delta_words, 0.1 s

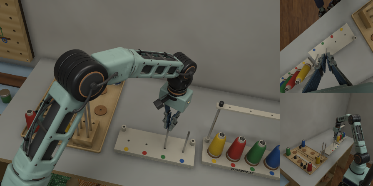R 161 847 664, 0 100 -1, -83 1 55, 6. Base. Camera 1028, 4 72 69, 100 -6 0

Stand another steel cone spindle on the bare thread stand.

R right 1 down 7 away 1 close 6 B500500500
